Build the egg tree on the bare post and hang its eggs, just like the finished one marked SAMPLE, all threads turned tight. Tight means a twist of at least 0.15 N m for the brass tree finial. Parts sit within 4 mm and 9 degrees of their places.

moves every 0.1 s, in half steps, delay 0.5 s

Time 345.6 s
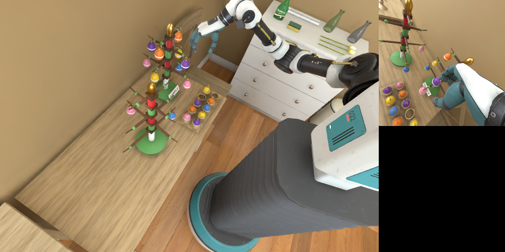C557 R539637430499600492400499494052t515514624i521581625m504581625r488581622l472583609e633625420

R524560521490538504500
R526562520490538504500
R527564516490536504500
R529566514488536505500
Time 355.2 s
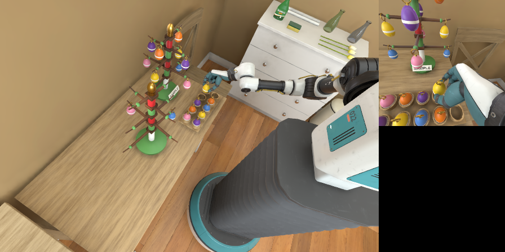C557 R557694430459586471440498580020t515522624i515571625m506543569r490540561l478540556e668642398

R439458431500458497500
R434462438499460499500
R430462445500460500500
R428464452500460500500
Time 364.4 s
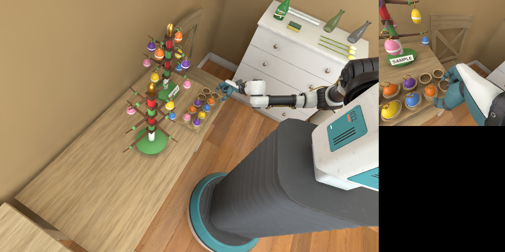C557 R576704427452587487473500596033t515513624i515580625m506543574r490540566l479539559e680645386

hold
hold
hold
hold
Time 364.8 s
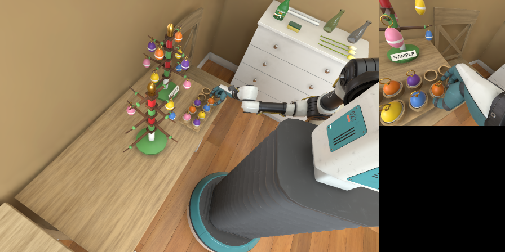C557 R570712426452587487473500596033t515513624i515580625m506543574r490540566l479539559e672652378

R500498500
hold
R501498499
hold
R499498499
hold
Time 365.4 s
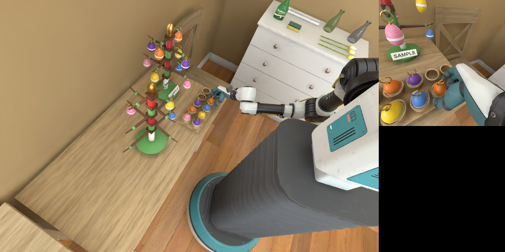C557 R569714425452587487473500596033t515513624i515580625m506543574r490540566l479539559e671653377

Rt500505500i500495500
hold
Rt500505500i500495500
Rt500504500i500495500
Rt500504500i500495500
Ri500495500
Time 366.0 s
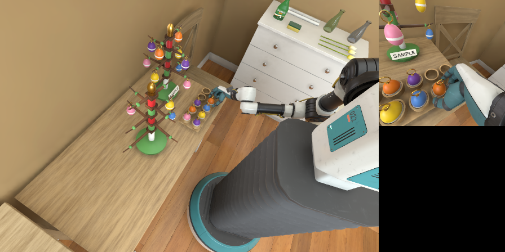C557 R569714426452587487473500596033t515513624i515580625m506543574r490540566l479539559e671653377

Rt500504500i500495500
Rt500504500i500495500
Rt500501500i500498500
Rt500503499i501495499m500500498r500500498l500500499
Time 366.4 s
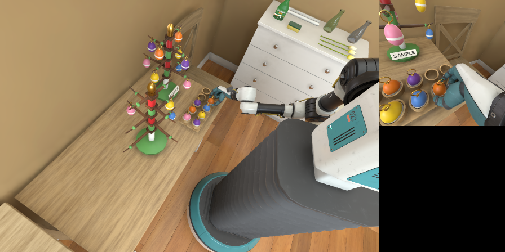C557 R569714426452587487473500596025t515519624i515574625m506543574r490540566l479539559e671653377

Rm500500497r500500497l500500498
Rt500506499i500494499m500500497l500500497
R499496499i500495499m500500497r500500497
R499486499l500500498
R499470499m500500498r500501498
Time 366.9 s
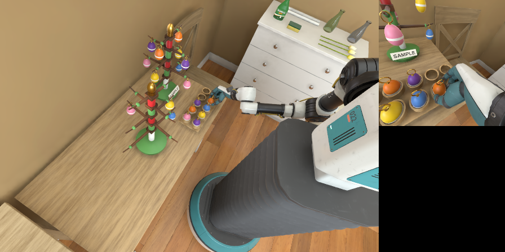C557 R569714426452587487473500596021t515521624i515570626m506543574r490540566l479539559e671653377

R495444497500498500500
R489424494500496500500
R478412485500486500500
R465414475500476500500
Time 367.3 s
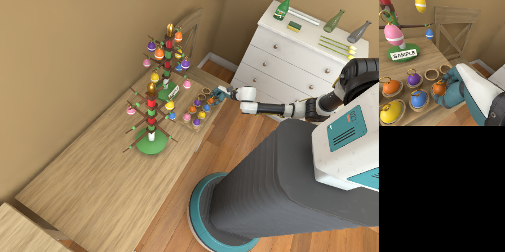C557 R569713426452587487473500596020t515522624i515570625m507543570r490540562l479540556e671653377

R451422466500468500500
R441434461500462500500
R439438458500460500500
R439440458500460500500
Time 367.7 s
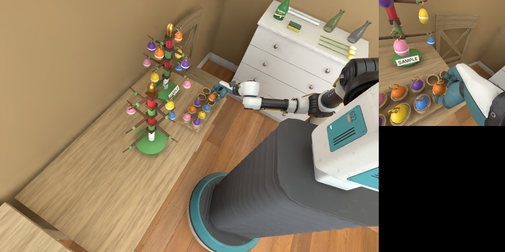C557 R568702425452587486471500596020t515522624i515570625m507543569r490541561l478540555e674650381

R439440458500460500500
R439440458500460500500
R439440458500460500500
R439442458500460500500
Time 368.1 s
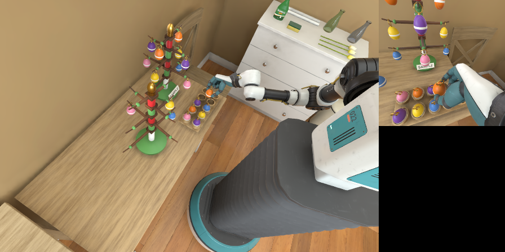C557 R559687418457587475450500587020t515522624i515570625m507543569r490541561l478540555e672647389

R439442458500460500500
R439440458500460500500
R440442457499460499500
R440442457500460500500
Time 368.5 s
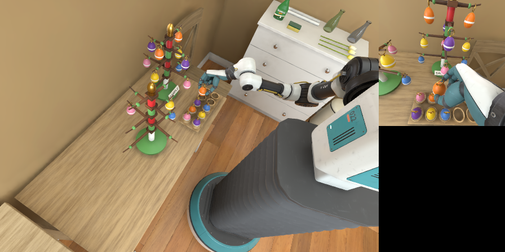C557 R545674408467587463426500567020t515522624i515570625m507543569r490541561l478540555e658649393

R440440457500462500500
R440440457500462500500
R439440455500460500500
R440440457500460500500
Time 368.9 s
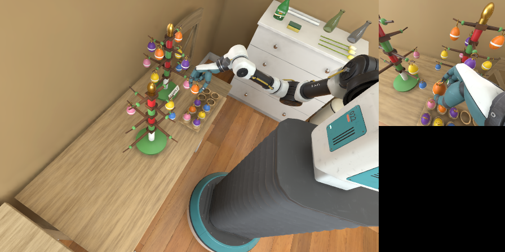C557 R535664401477587456412500547020t515522624i515570625m507543569r490541561l478540555e645651394

R444442458499464501500
R453450462499468501500
R466464471500476500500
R480474480501484501500
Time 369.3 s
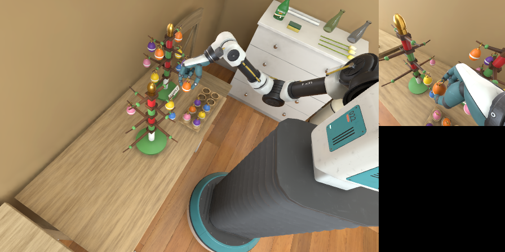C557 R523653393490587451402500521020t515522624i515570625m507543569r490541561l478540555e623650391

R492486491
hold
hold
hold
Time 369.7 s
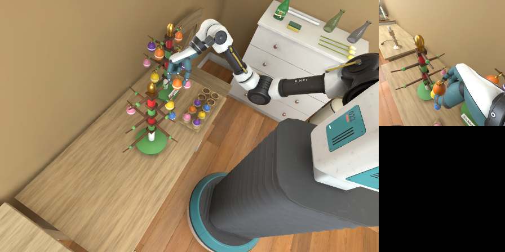C557 R512643385502586450400500496020t515522624i515570625m507543569r490541561l478540555e602643386

hold
R502496496
Rt501505499
hold
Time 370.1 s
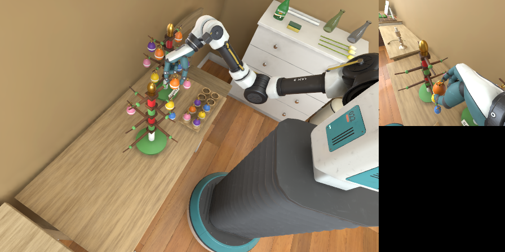C557 R511641384504587450400500491020t515522624i515570625m507543569r490541561l478540555e596640385

R503498497
hold
hold
hold
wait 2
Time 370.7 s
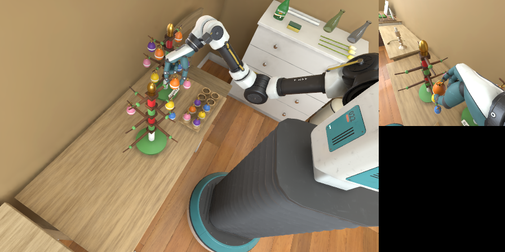C557 R511641384504587450400500492020t515522624i515570625m507543569r490541561l478540555e597640385

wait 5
R503494497
hold
hold
hold
R495498486
R489500475500498500500
R482500468
R479500468
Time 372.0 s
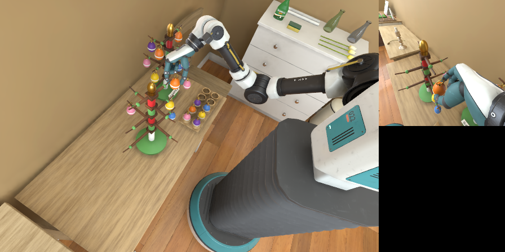C557 R511641384504587450400500492020t515522624i515570625m507543569r490541561l478540555e597640385

R479500468
R479502470
R487506479
R494510487
R500508494
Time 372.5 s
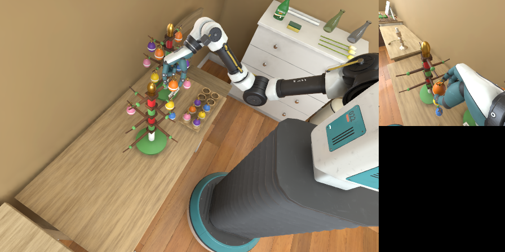C557 R509641381504587450400500491020t515522624i515570625m507543569r490541561l478540555e594640381

hold
hold
hold
Rt500502500i500497500
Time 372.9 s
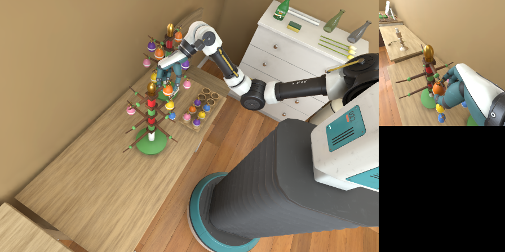C557 R504643375505587450400500491020t515522624i515570625m507543569r490541561l478540555e591640375

R501500499t499500500i500499500
Rt500498500i500502500
Rt500496500i500504500
R501494507t500491500i500511500m500500502r500500501l500500501
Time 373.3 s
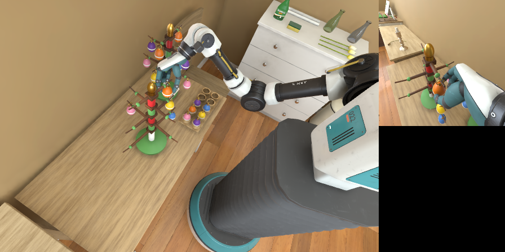C557 R504644375504587450400500491020t516522624i515570625m507543569r490541561l478540555e591640375

R500488518t500493500i500509500m500500503r500500502l500500502
R498482537t499496500m500500504l501499502
R499480547m500500503r500500502l501499502
R509488546500502500500m500500503r500500502l500500502
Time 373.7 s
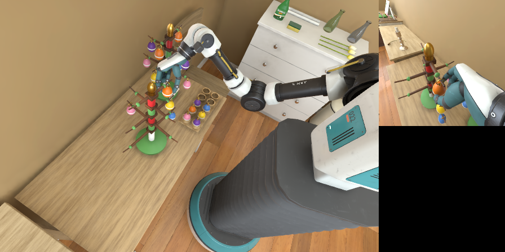C557 R504644375504587450400500491023t516519624i515572626m507543569r490541561l478540555e591640375

R525504537499506501500
R548526530497512503500r499500502
R568542525496516504500l500500501
R582554526493516504500r500499501
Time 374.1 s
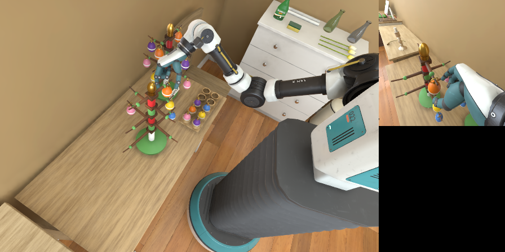C557 R504643381505587450400500491034t515513624i515581626m507543572r491541563l479539557e591639378

R586560531493516504500
R584564535491514502500
R582568535493512501500
R579570537492510499500
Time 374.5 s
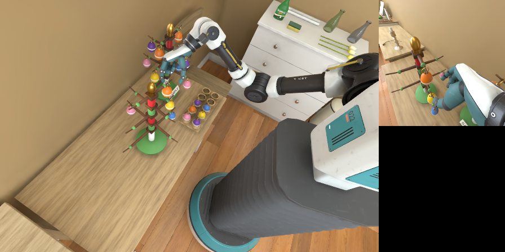C557 R510645388501586449400499496034t515513624i515581626m507543574r490541565l478539559e597640386

R576570540492506499500
R571572544490504498500
R565572549492504497500
R558576556492504497500
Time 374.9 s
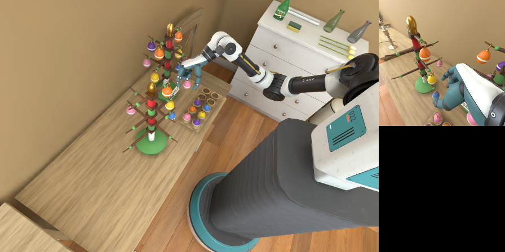C557 R527658395493583445400497507034t515513624i515581626m507543574r490540566l478539560e623646396

R549576561493506498500
R536578567493508498500
R526576571493512498500
R511568570494512500500
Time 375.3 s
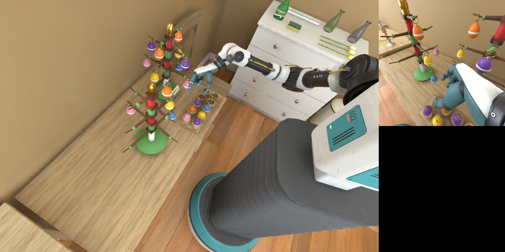C557 R543675404491579440401498512034t515513624i515581626m507543574r490540566l478539560e649639408

R502558565497512500500
R496540547497510500500
R495522528500508500500
R497508511500504500500
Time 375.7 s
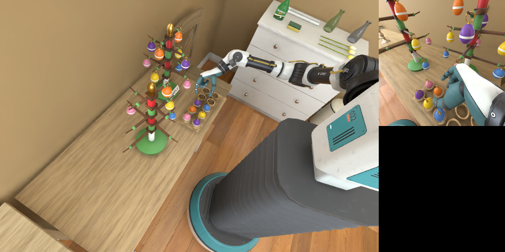C557 R551691418488576436402500518034t515513624i515581626m507543574r490540566l478539560e651637410

R500500503
hold
hold
hold
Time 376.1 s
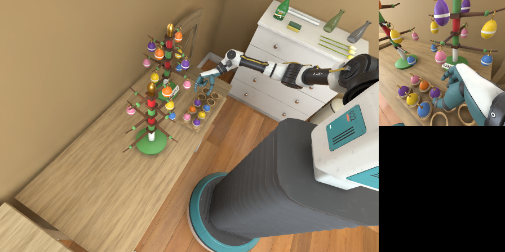C557 R551700429484574435403500525034t515513624i515581626m507543574r490540566l478539560e643639409

hold
hold
hold
R499504493
R497514487
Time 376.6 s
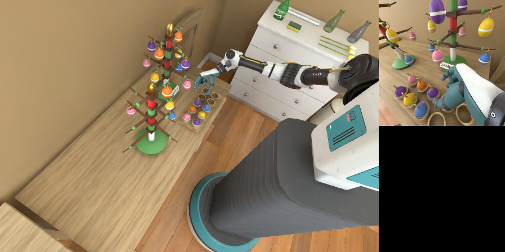C557 R551701429483574435403500525034t515513624i515581626m507543574r490540566l478539560e643639409

R491528478
R489540472503500500500
R491544468
R493540468
R494528476500500500500
R497520484
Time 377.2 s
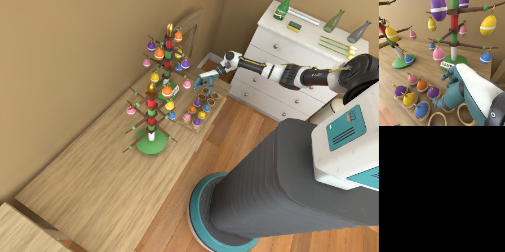C557 R550704427483574435403500525034t515513624i515581626m507543574r490540566l478539560e641640407

R499508493
hold
hold
Rt500505500i500495500
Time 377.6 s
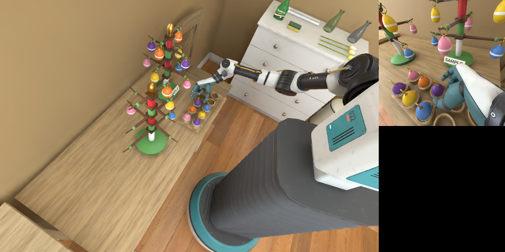C557 R549712422483575435403500525034t515513624i515581626m507543574r490540566l478539560e638644403

R500496497
Rt500505500i500495500
Rt500504500i500494500
Rt500504500i500494500
Ri500494500
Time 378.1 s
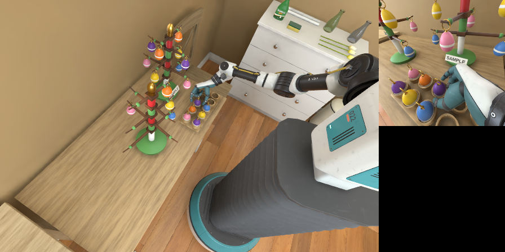C557 R548714421483574435403500525034t515513624i515581626m507543574r490540566l478539560e636645401

Rt500504500i500494500
Rt500504500i500493500
Rt500501500i500496499
Rt501504499i501495498m500500498r500501498l501500498
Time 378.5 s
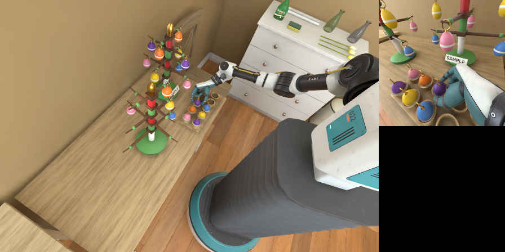C557 R548714421483574435403500525024t515519624i515573626m507543574r490540566l478539560e637645401

Rm500500497r500500497
Rt500507499i500493499m500500497l501500497
R500494497i500493499m500500497r500500497
R501484499
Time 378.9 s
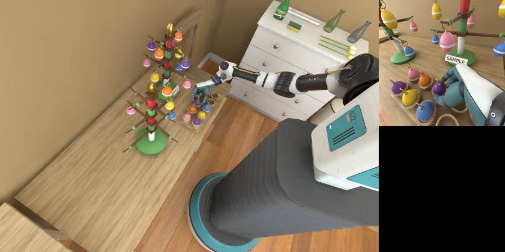C557 R548714421483574435403500525021t515521625i515569626m507543574r490540566l478539560e637645401

R501472499m500500498l500501499
R503448492
R505430482
R511424461500502500500
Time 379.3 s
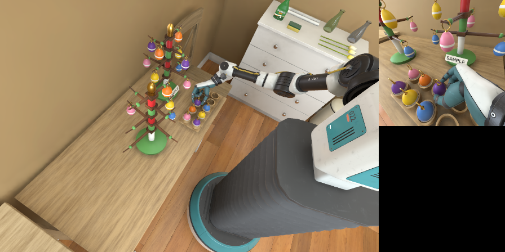C557 R548714421483574435403500525020t515521624i515569625m507543571r490540563l479539557e637645401

R513424440499504501500
R510422427497506500500
R497416425496510501500
R478414434497516503500
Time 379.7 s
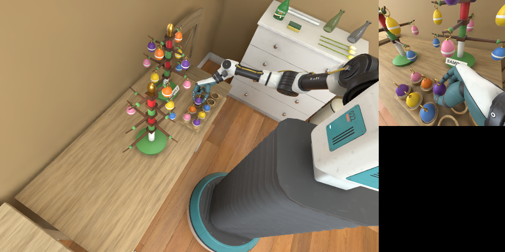C557 R549707420483575436403500525020t515521624i515569626m507543569r490540561l479540556e641644403

R459416445499522501500
R439416461499528501500
R425420473499530501500
R416428486499532501500
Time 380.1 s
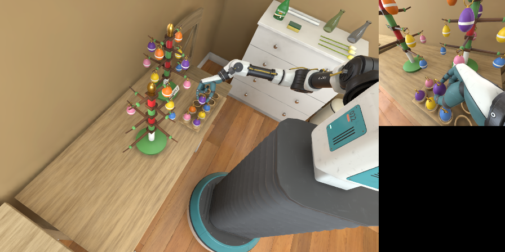C557 R550692409481574436404500529020t515521624i515569626m507543569r490540561l479540556e655641406

R410434492500532500500
R404442491500526500500
R400450487500520500500
R396460482
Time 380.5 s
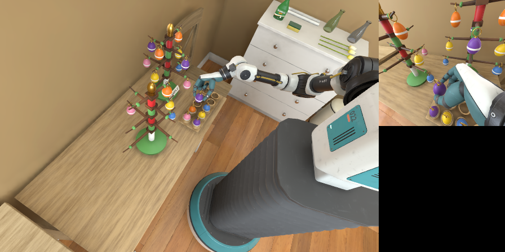C557 R539673399468573440411499546020t515521624i515569626m507543569r490540561l479540556e655646399

R395466478503504500500
R394472474503498500500
R394478468501494499500
R393484464501488499500
